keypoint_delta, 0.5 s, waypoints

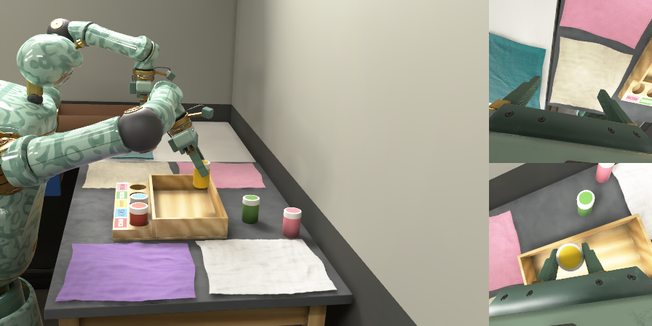R -80 464 1440, 50 87 4, 6 0 -100, 43. L -295 415 1781, 0 100 0, 19 0 -98, 110. Base. Camera 585, 2 29 96, 100 -6 0

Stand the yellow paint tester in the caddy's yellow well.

R343511459501501491498501503 L500500500500500500500499500 B500500500
